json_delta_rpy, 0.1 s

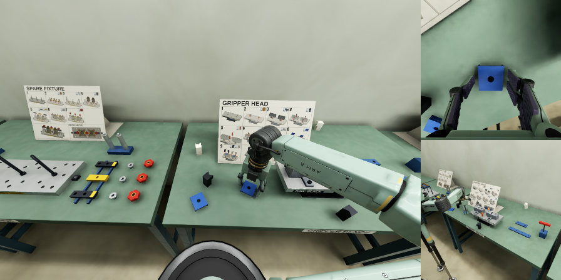R 551 -149 28, 0 0 -100, -48 -88 0, 66. Base. Head 1 41. Camera 240 2 538, 76 2 -65, 2 -100 0

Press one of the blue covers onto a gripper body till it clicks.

{"arm": {"position": {"x": 0.2, "y": 0.1, "z": -1.1}}}
